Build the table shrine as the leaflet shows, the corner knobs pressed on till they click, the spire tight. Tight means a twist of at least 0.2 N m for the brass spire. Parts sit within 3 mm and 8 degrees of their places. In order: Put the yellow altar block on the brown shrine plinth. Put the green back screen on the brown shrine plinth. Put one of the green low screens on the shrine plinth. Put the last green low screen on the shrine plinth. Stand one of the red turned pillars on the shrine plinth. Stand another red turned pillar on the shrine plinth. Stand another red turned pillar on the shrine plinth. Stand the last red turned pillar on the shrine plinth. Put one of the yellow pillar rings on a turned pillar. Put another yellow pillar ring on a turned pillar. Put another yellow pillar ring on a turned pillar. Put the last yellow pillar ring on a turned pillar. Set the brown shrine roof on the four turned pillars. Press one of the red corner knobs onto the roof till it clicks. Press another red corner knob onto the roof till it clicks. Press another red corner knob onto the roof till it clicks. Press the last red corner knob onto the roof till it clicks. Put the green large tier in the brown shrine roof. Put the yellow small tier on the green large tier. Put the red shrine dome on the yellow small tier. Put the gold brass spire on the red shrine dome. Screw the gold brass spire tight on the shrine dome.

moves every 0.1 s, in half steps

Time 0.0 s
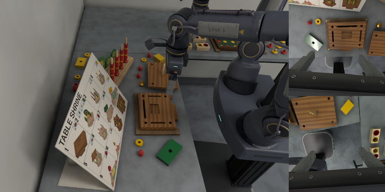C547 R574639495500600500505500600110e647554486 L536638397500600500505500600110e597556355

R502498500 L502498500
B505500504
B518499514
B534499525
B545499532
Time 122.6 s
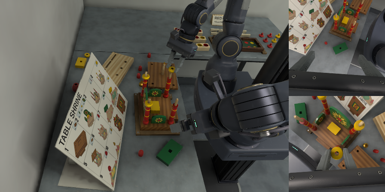C547 R545651431477594475425500566031e608554490 L545622340480585548593500537110e631558329

hold
hold
R500498502
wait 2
R498498502
hold
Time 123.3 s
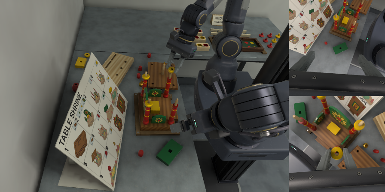C547 R544651431477594475425500566031e607554490 L545622340480585548593500537110e631558329

R498502502
R500504502
R500506502
R502508502
R502512502
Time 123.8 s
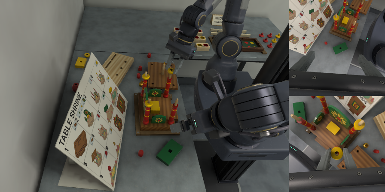C547 R544653431477594475425500566031e606555490 L545622340480585548593500537110e631558329

R502514500
R500526500
R500536502
R500534502
R502524500
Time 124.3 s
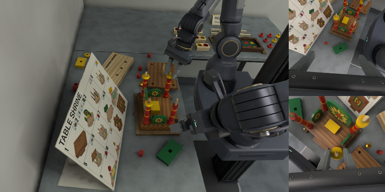C547 R544661431477594474425500567031e598555491 L545622340480585548593500537110e631558329

R502512500
hold
hold
R502500502500500500515
hold
hold
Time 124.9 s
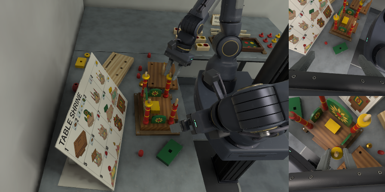C547 R544661431477594474425500566037e597555491 L545622340480585548593500537110e631558329

hold
hold
R500498500
R503488504
R506472509
R504458520500502500500
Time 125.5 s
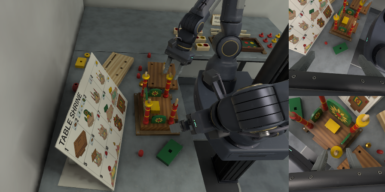C547 R544659432477594475425500567046e601555490 L545622340480585548593500537110e631558329

R494448532500504500500
R473452548500508500500
R448464564500512500500
R428482574500514500500
R418498576500516500500
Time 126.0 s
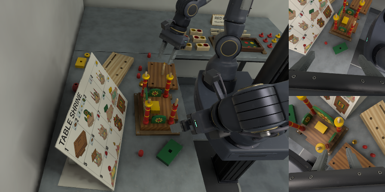C547 R535649445475594476431500572046e610554489 L545622340480585548593500537110e631558329

R413510575500518500500
R411518574500520502500
R413522571500522502500
R410524570500522502500
R410528568500522500500
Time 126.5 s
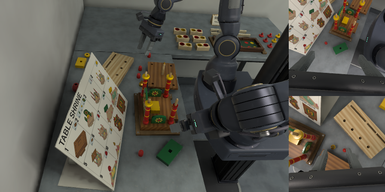C547 R511653464471594480445501583046e592557493 L545622340480585548593500537110e631558329

R410530568502524500500e422532528
R409532566502524502500
R411534563500524502500
R413534561500522502500
R413536561500522502500
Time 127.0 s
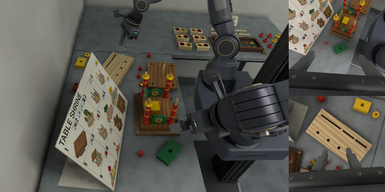C547 R487662482469594487463500593046e572567499 L545622340480585548593500537110e631558329

R411538561500522502500
R412538559500522502500
R412540559500522502500
R414540557500520502500
R413542555500518502500
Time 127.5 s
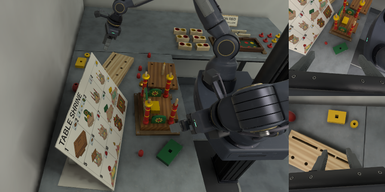C547 R463673498466594493482500598046e553582502 L545622340480585548593500537110e631558329

R413546555500516500500
R418546550500514500500
R429544541500510502500
R448536527500508502500
R468530515
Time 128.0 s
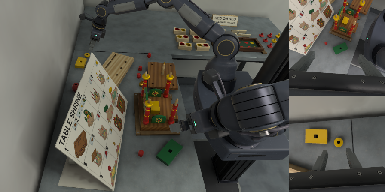C547 R444686510466594497493501600046e537605500 L545622340480585548593500537110e632558329

R484520503
R496508499
hold
hold
R496510499
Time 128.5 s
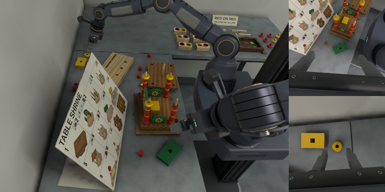C547 R442688510466594497494501600046e535609499 L545622340480585548593500537110e632558329

R492522500
R487536499
R487540499
R489538498
R492526500
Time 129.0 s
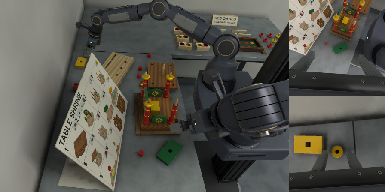C547 R439697510466594497494501600046e532618498 L545622340480585548593500537110e632558329

hold
R500502498
R502498500
R502498500500500500460
R502498500500500502460
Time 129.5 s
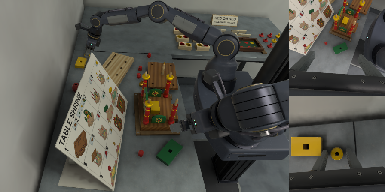C547 R437699510466594497494501600046e531620497 L545622340480585548593500537110e632558329

R502498500500500502460
hold
R502498500500500500461
hold
hold
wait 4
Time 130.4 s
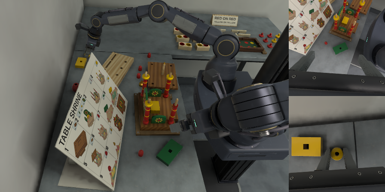C547 R437699510465594497494500600031e531620497 L545622340480585548593500537110e632558329

R504480499
R505458497
R517432484500496500500
R530422467500494500500
R547418449500490500500
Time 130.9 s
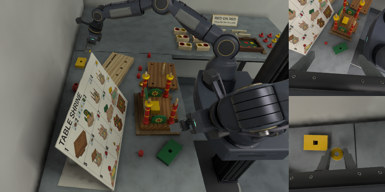C547 R440687507465594497492500600031e535607498 L545622340480585548593500537110e632558329

R559428439500488498500
R565434431500488498500
R569440427500488500500
R570448424500486500500
R574452421500484498500e554436493
